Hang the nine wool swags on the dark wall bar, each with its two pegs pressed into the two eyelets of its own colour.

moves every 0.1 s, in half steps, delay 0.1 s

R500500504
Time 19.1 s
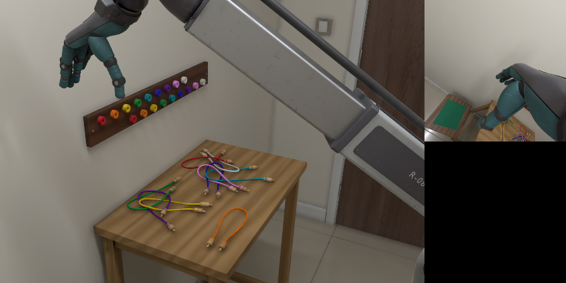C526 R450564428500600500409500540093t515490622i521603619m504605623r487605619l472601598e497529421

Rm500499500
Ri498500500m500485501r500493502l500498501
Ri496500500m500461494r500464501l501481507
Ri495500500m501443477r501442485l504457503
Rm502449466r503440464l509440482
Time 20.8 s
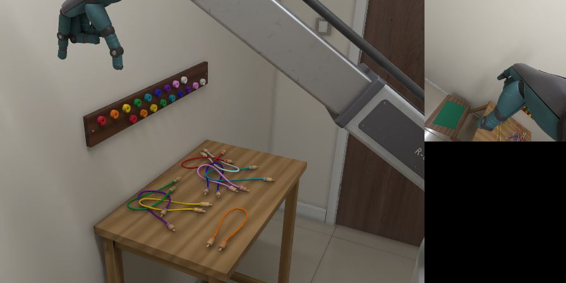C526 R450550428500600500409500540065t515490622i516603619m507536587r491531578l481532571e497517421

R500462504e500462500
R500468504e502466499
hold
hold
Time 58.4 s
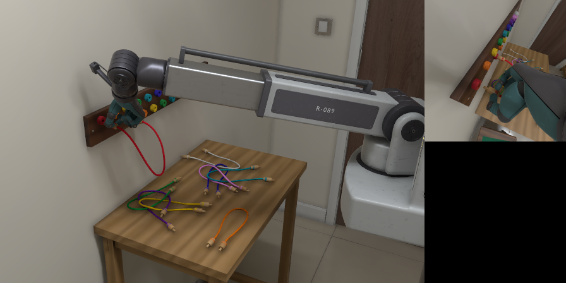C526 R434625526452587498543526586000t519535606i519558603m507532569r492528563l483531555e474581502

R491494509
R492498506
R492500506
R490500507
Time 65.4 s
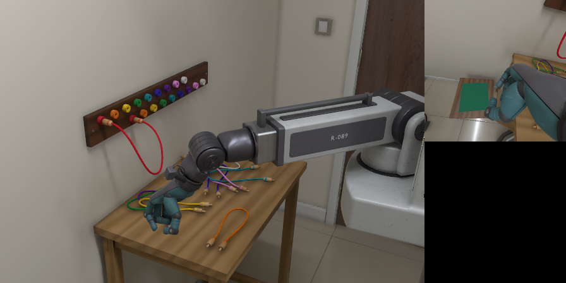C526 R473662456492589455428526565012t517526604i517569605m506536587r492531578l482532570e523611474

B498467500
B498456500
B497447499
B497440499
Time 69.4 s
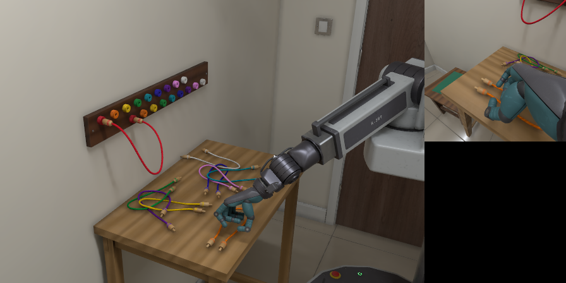C526 R516693502482590460405495531012t517526604i517569605m506536587r492531578l482532570e573642530

hold
R486510489500504500500t501501499
R473520475498508501500t501505498i501496499m500500499r500500499l501500500
R471534469497510499500t501502500i500499501m500501500r499500500l500500501
R477540478497510499500t500503499i500497499m500500499r500500499l501500500
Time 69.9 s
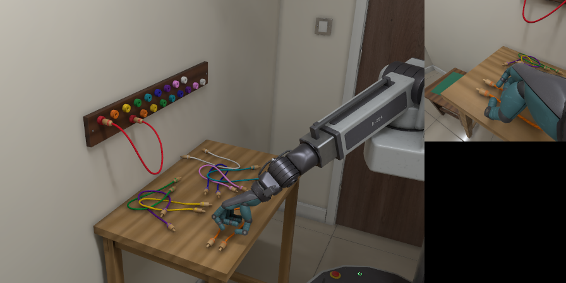C526 R514695500481590460406494534010t517527604i518569605m506536587r492531578l482532570e571645527

R486536489t500507498i501493497m500499497r500499496l501500498
R494528496t500501501i500498500m500500501r501500500l500500501
R498516501t500502501i500497500r500500501
R499508503i500497501m500501502
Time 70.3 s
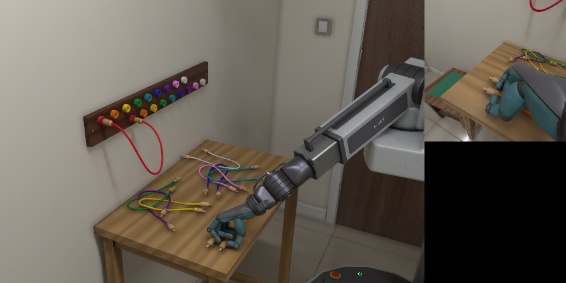C526 R510702496479589460408495538001t518533603i518563603m506535585r492531577l482532569e567651522

Rt500502500
Rt499503501i500496500
R498504501t499501500i500498499r500500499
Rt500507497i502493496m500499497r500499497l501500497
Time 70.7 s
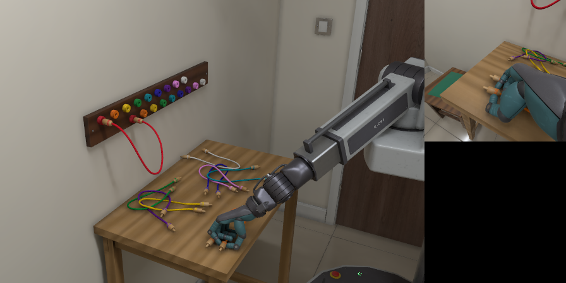C526 R510703496479589460408495538001t518533604i518561605m506536587r491531578l481532571e567652522

Rt501512494i503488493m500498496r500499496l502499496
Rt501514493i503486491m500498496r500499496
Rm500498496r500499496l502500496
Rt501514493m500498496r500499496l502500496
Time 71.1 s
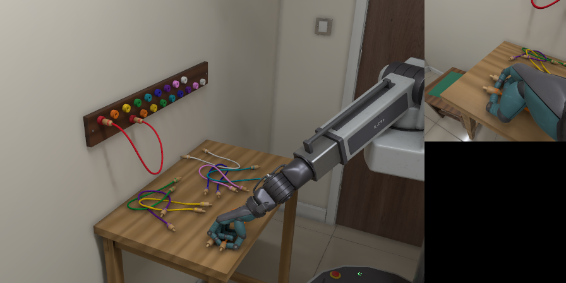C526 R511703496479589460408495538000t519534603i521559604m506535583r492530575l482531567e567652522

Rm500499496r500499496l501500496
R499494503t501518490i504484489m500499496r500499496l501499496
R499466503500502500500t503526482i506477481m500499496r500499496l501500496
R499430503500506500500t503526481m500499496r500499496
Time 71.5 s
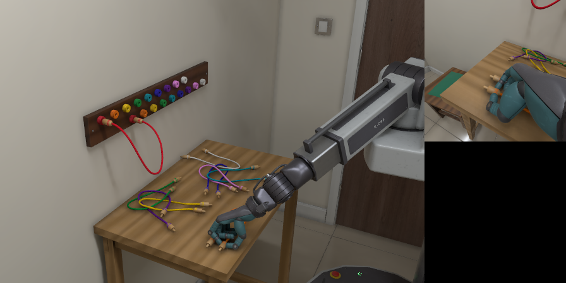C526 R510703496479589460407495538000t519535604i519559603m507533578r492529571l483531562e567652522

R499400503499514498500t502522485i504481486m500499496r500499496l500500497
R498382501496522495500t502518488i504485490m500499496r500500496l500500497
R496374502495528494500t502519487m500499496r500500496
R495372502495534494500t502521485i504482487m500500497r500500497
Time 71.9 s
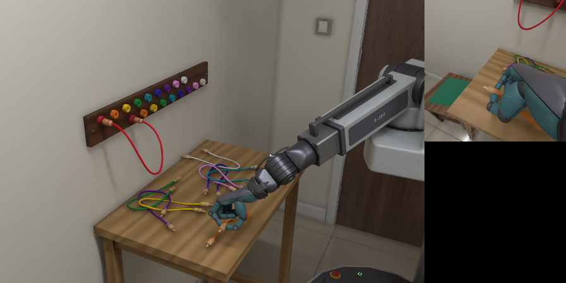C526 R510684496477589461411497546000t518535604i519559603m507532573r492528567l483531558e568636520

R493372503495536494500t503524482i505479484r500500497
R492374501495538494500t503526479i506477481m500501499r500501498
R490374502493538494500t504528476i506476478
R488374503493540494500
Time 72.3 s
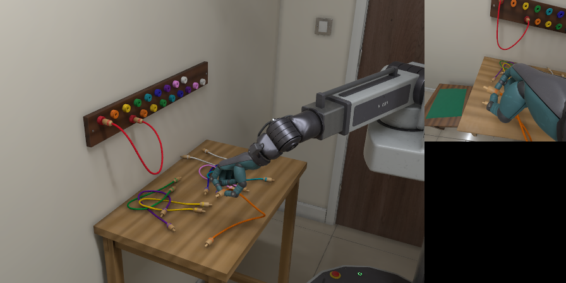C526 R509654496471589465428504569000t518536604i519558603m507532570r492528564l483531556e565607512

R486376504491542495500
R484378503491542495500
R482378504491544495500
R478378505491544495500
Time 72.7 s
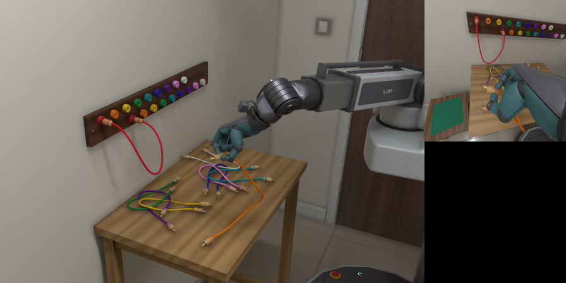C526 R507631497466588468448511585000t519536605i519559603m507532570r492529564l483531556e561590507

R473380508490544498500
R466382513490544498500
R457384517490544498500
R445394524491542500500
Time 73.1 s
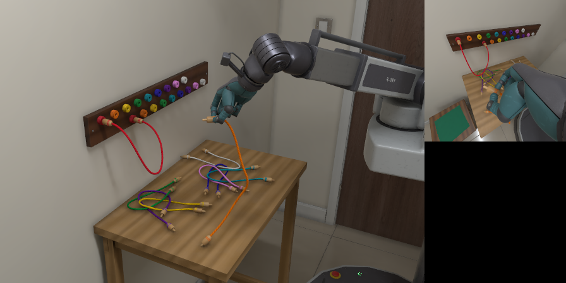C526 R501603499458587475482519596000t519536605i519559603m507532570r492529564l483531556e548561500

R429418543489542500500
R420452560489540500500
R425504577490540502500
R440552586493538503500
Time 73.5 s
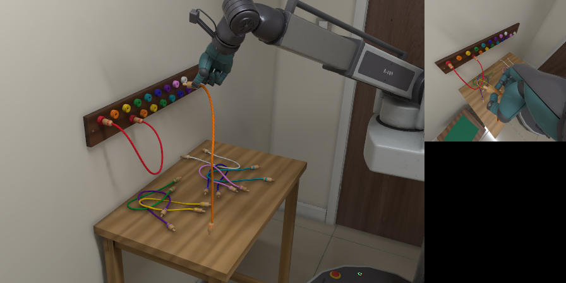C526 R489589506453586481507526596000t519536605i519559603m507532570r492529564l483531556e533550502

R454578588493536503500
R462588587493534503500
R465590588493530503500
R466590590495526502500
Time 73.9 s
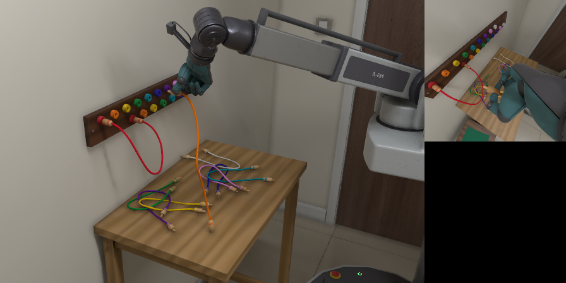C526 R478603524447584489531532590000t519536605i519559603m507532570r492529564l483531556e520561515

R465588592496516502500
R464584595498508501500
R461576594
R461564590
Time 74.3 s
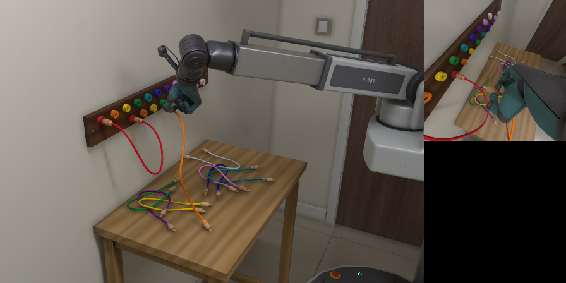C526 R469623546445583494543535584000t519536605i519559603m507532570r492529564l483531556e510581534

R462552583
R465540575
R469526562t503527474i506476479
R472518550
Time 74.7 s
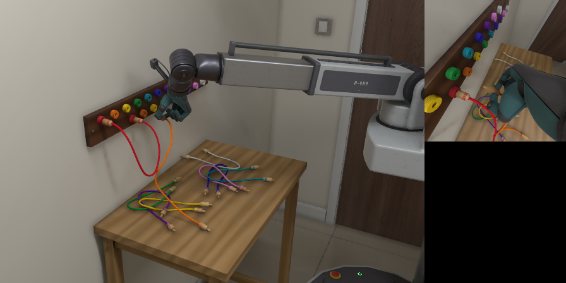C526 R462633560445583494543535584000t519536605i519559603m507532570r492529564l483531556e505587545

R478510538t503526477i505477482
R484504527t502523481i504480486m500500499r499500498l500500499
Rt502519485i504484490m500499498r500499497l500500498
R498500505t501515488i502487492l500500499
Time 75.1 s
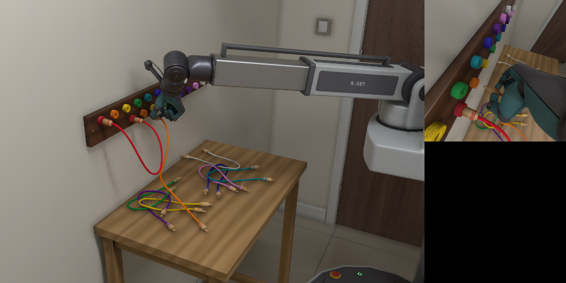C526 R457636568445583494542535584000t519536605i519559604m507532570r492529564l483531556e501590552

Rt501514489i502488493r500500499
Rm500501501l501500502
Ri499486491
hold
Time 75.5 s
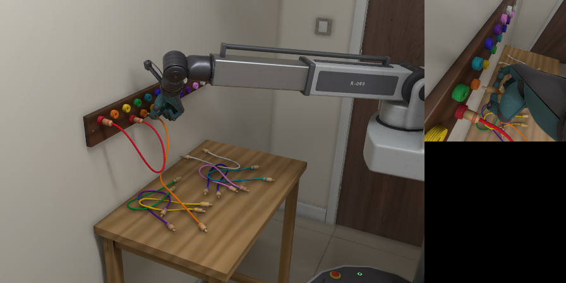C526 R457636569444583494542535584000t517536605i526559604m507532569r492528563l483531555e500590552

hold
R503500501
Rt503514489i499488493r499501500l500500502
hold
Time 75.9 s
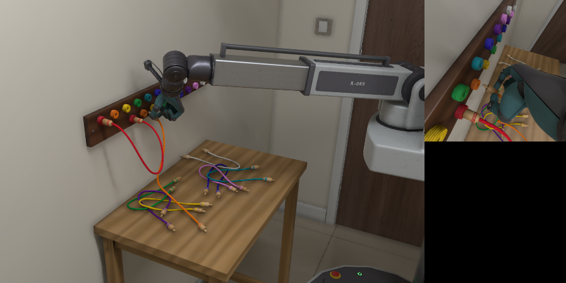C526 R457636569444583494542535584000t518536605i522559604m507532569r492528563l483531555e501590552

hold
Rt503514489i495487491r500500499
hold
hold
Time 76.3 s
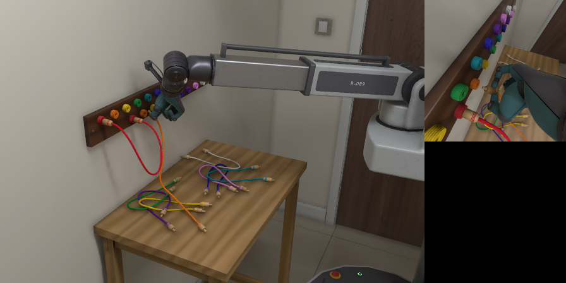C526 R457636569444583494542535584000t517537604i526559605m507532569r492529564l483531556e501590552

Rt500511494i501488492
Rt500514493i502488492
Rt501516491i503486490
Rt503519487i504483485
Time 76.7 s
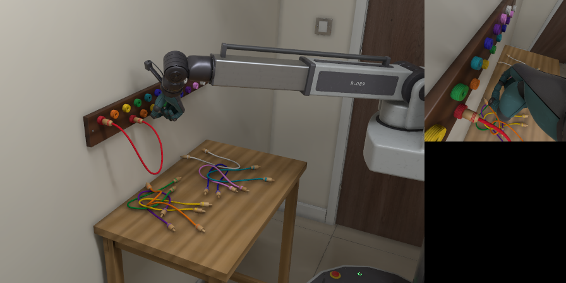C526 R457636569444583494542535584000t518543601i520552601m507532569r492529564l483531556e501590552

Rt504522483i505480481
Rt505524480i506478478
Rt504521482i506480480m500499499r500500498l501500499
Rt503517486i505483484m500499498r500499497l501500497
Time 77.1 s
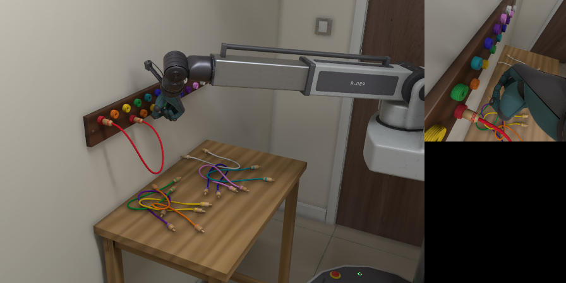C526 R457636569444583494542535584000t518544601i520553602m507532569r492529564l483531556e501590552

Rt502513489i504487487m500499498
Rt501508493i503491491m500499497r500499497l501500498
Rt501503497i502496495r500499497l501500499
Rt500498500i501500498r500499497l500500499
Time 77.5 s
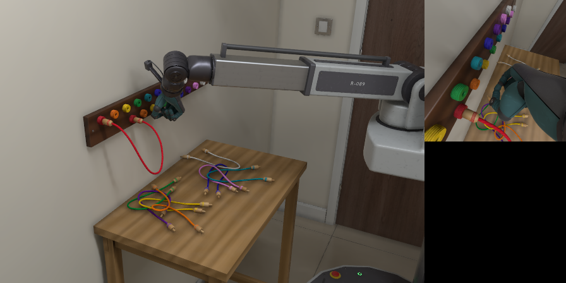C526 R457636569444583494542535584000t518544601i520553601m507531567r492528561l483531553e501590552

Rt500495502i500503500m500501501r499501500l500500502
Ri498503501m500502505r499502503l500501505
Rt499499501i499501500m500502508r499502505l501501508
R499498503500502500500t501512492i502489492m500502508r500502506l501500508
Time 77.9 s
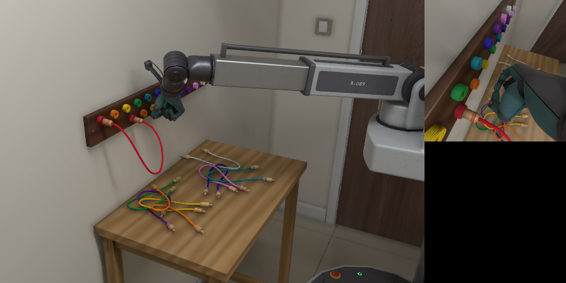C526 R457636569444583494542535584000t518539602i521556601m507532569r492528563l483531555e501590552

R496498502497508503500t500497502i499503502m499504516r499503514l499501514
R494498501495512504500t500498503i500503503
R496500500i500503503
hold
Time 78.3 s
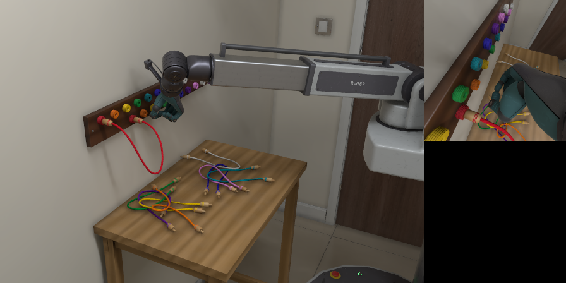C526 R457636568443582495546537581000t517540603i520556602m506535584r491531576l482531568e500590552

Rt500502500i500499500
Rt500501498
Rt500499499i499502500
R497500503t500491501i498509502
Rt500486502i498514503
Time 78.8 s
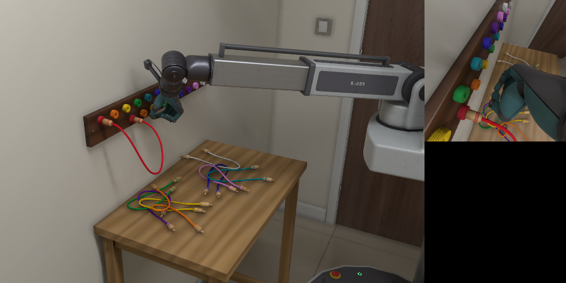C526 R457636568443582496547537580000t517540603i520557602m506536586r491532578l481532570e499590551

R499498503t500487502i498512502
R515490493500496500500
R533482481500488500500t500497499
R547488468501472497500t500499499
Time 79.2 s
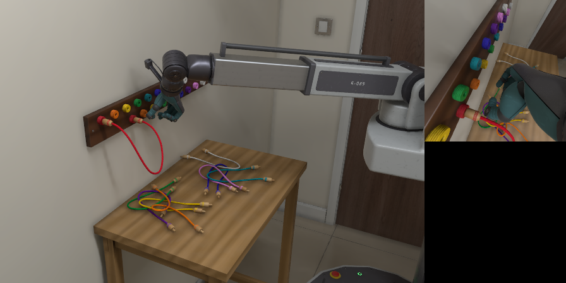C526 R458635567443582494545537581012t517526605i518570605m506536587r491532578l481532570e500589551

R550504460505458496500
R547520457505448496500
R539528461505442496500
R535532467505440496500
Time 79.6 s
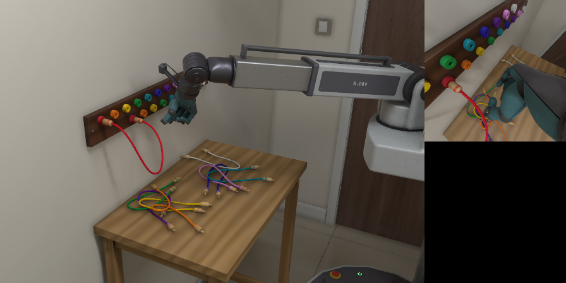C526 R468636558449584480518533592012t517526604i517570605m506536587r491532578l481532570e514590548

R532532468505440496500
R528532470505442498500
R526534471505442498500
R525536472506440499500
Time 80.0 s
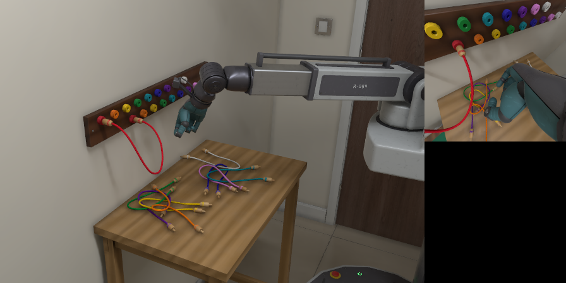C526 R475643550463586464478529593013t517526604i517570605m506536587r491532578l481532570e526596549

R523534472506440499500
R520534476507440501500
R520534476507440501500
R518536477505440502500
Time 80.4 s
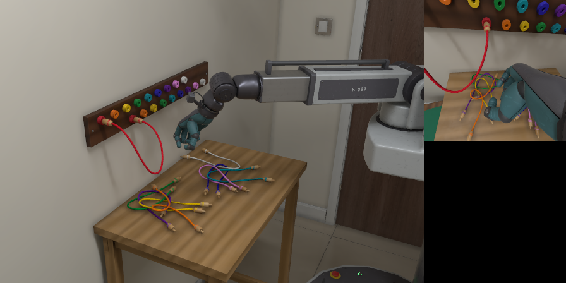C526 R481651543481588457440524576013t517526604i517570605m506536587r491532578l481532570e534602552

R518538477505442502500
R519536478505442502500
R518538477503440503500
R516538477504440505500
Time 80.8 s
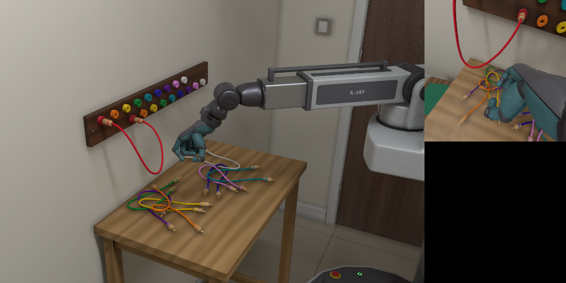C526 R485659538498590456413520546013t517526604i517570605m506536587r491532578l481532570e537609555

R516540477504440505500
R515540476502440505500
R515542476502440505500
R515544476502440505500
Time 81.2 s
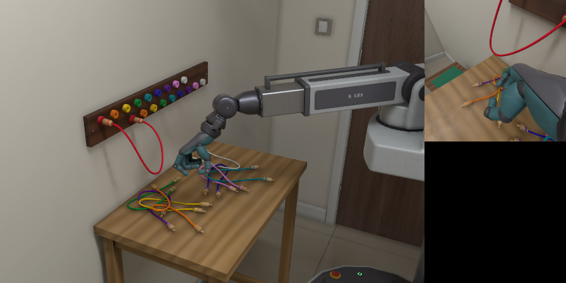C526 R490669532514592463401515500013t517526604i517570605m506536587r491532578l481532570e535618559

R515546474501442506500
R515548474501442506500
R513552475501442506500
R511556475498444505500
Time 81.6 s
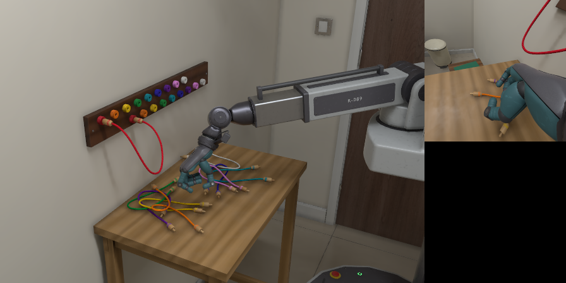C526 R493678527522593471407511464013t517526604i517570605m506536587r491532578l481532570e532625560

R510558478498446505500
R503556483499456503500
R498554490499470503500
R497536497498484501500
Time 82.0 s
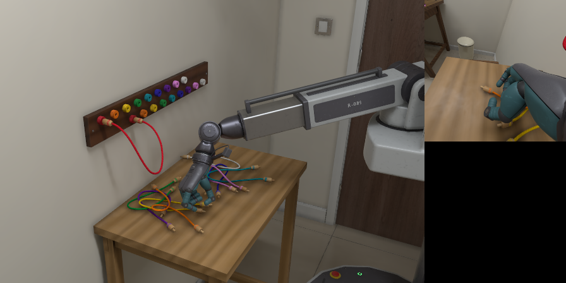C526 R494691522528594479426507433013t517526604i517570605m506536587r491532578l481532570e523638558

hold
R499500503
R499498503500500500500
Rt500501500i500501500
R497502493493502494500
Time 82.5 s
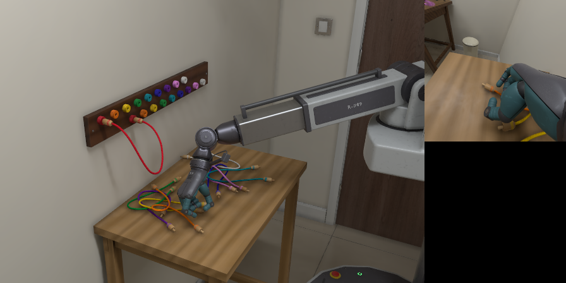C526 R494693522528594480428507431013t517526604i517570605m506536587r491532578l481532570e522640559

R495508480485504487500t500505499i500496499m500499499r500499498l501500499
R490514474485506485500t500502500i500499500m501500500r500499500l501501501
R485518472487504486500t500502500i500499500
R489524481492502493500t501506498i501494497m500499497r500499497l501500499
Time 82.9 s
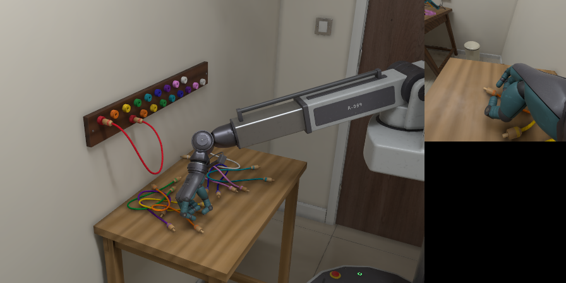C526 R493694518534590472427507432008t517529603i518569605m506536586r491531578l482532569e519643558

R495532494t500499500i500499500m499500501r500500499l500500501
R500532500t500502499i500497499m499500500r500500498l501500500
R501528502t499497502i499502502m500501502r500501501l500500502
R499518503t500502501i500498501
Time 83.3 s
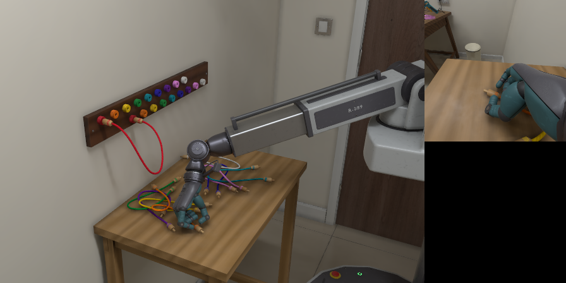C526 R492701515537588469426507433005t518531603i518566604m506535586r491531578l482532569e516651557

R499510503t500503501
Rt500504500i500497500
R502506504t500503500i500497500
R502506504499500498500t500502500i500497500
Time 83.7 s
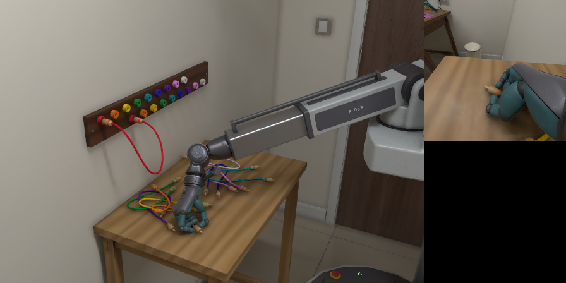C526 R492703515537588469426507433002t517533604i518564604m506536586r491532579l482532571e516652557

Rt500499500i500497501
Rt500502498i500497500m500500499r500499498l501500499
Rt501509495i501492497m500499496r500499496l501500497
R501504502t502515492i503487493m500498496l502499496
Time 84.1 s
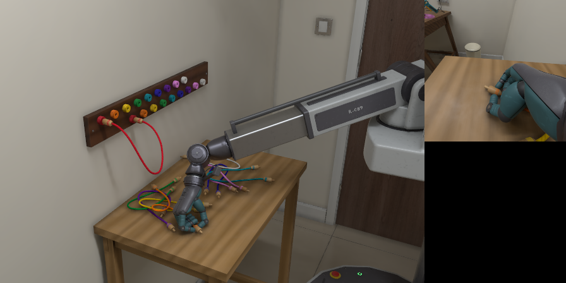C526 R492703515537587468426507433000t517533604i519561603m506536586r491532579l482532570e515652557

Rm500498496r500499496l502499496
Rt502514493i501488493m500498496r500499496l502500496
Rm500499496r500499496l501499496
R504494500t503520488i497484490m500499496r500499496l501499496
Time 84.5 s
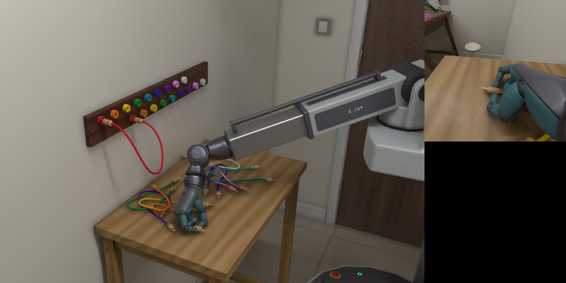C526 R492703515537587469426507433000t517535603i526559603m506534581r491530574l483531565e515652557

R512474497t505528479i498478482m500499496r500499496l501500497
R518446492500502500500i500477481m500499496r500499496l501500497
R522416490500506500500t505524483i503478483m501499496r500499496l500500497
R520398491500514500500t504520486i503482487m501499496r500499496l500500497
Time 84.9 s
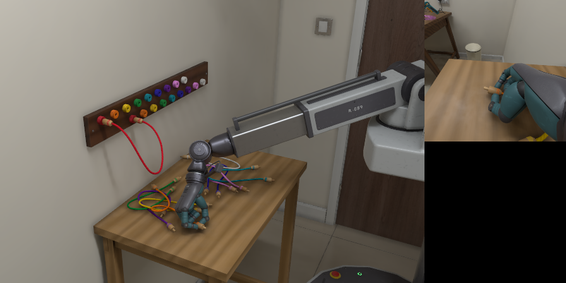C526 R494698514537587469426507433000t515537604i520559603m506532576r492529570l484530560e518647556

R516388493501528497500t505517489i503484490m500499496r500500496l500500497
R514388496503542497500t505520486i503481487m500500496r500500496l500501498
R512390497502548495500t506523484i505479484r500500496
R509394496502550495500t506525481i506477481m500501498
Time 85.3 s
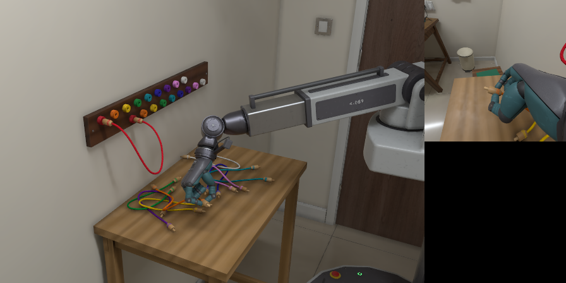C526 R498675512532587463415509448000t516536604i519560604m507531571r492529566l483530556e528627554

R508398494500552496500t506527478i506475478
R506400495500554496500t506528477i506474477l501500501
R505404496500556496500
R503406497502556495500
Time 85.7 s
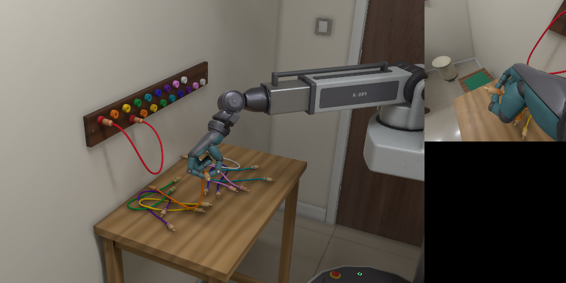C526 R499651510517587454402513488000t515537604i519560603m507532569r492528564l483531556e543604547

R503408497499556494500
R500410496499556494500
R498412496498556495500
R497412497498556495500
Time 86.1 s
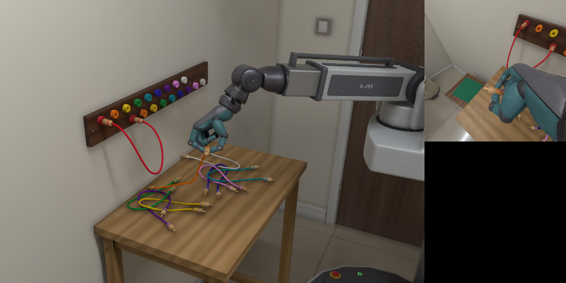C526 R499634509503587450404517524000t515537604i519560604m507532569r492528564l483531556e549592540

R494414496498556495500
R491414495498556495500
R488416497498556495500
R483416497498558495500
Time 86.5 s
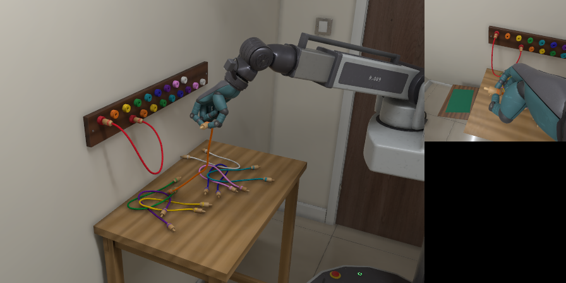C526 R498613508483586452425521563000t515537604i519560604m507532569r492528564l483531556e550572527

R479418496496558495500
R471418500496556495500
R460422505494556496500
R450436516494556496500
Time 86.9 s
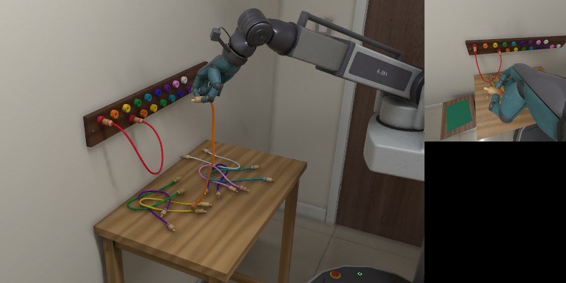C526 R494598508469585458453525585000t515537604i519560604m507532569r492528564l483531556e546559519

R440464531494556496500
R438496547495554498500
R448534560496554500500
R464562566496552500500
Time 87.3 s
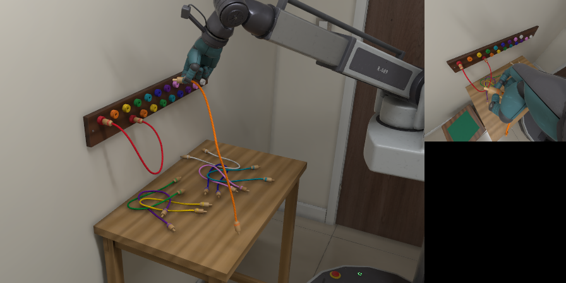C526 R482589513456585470491529595000t515537604i519560604m507532569r492528564l483531556e530550514

R472574570496552500500
R475580571496550500500
R474584573496548500500
R473586578496538502500t507526480i506476480
